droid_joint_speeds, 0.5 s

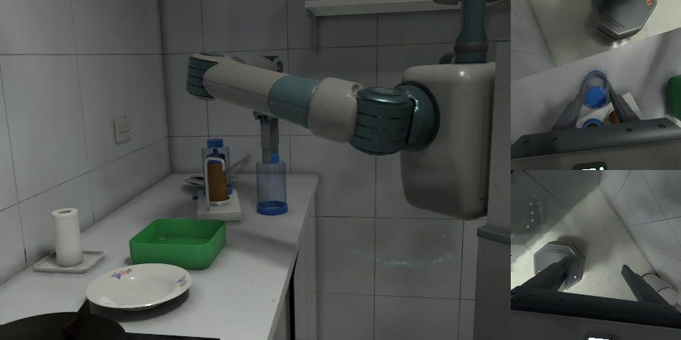R joints 67 75 -45 140 -76 108 -115, 366 -374 159, 0 0 -100, 0 -100 0, 128. L joints 103 23 -96 87 101 -90 102, 651 86 168, 0 0 -100, -61 79 0, 64. Torso joints 620. Base. Camera -621 963 459, 82 -53 -21, -55 -84 -4

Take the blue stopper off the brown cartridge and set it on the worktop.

[0.00, 0.00, 0.00, 0.00, 0.00, 0.00, 0.00, 0.00, 0.06, 0.06, 0.08, -0.14, 0.04, -0.15, -0.60, 0.55, 0.000, 0.000, 0.000, 0.000]
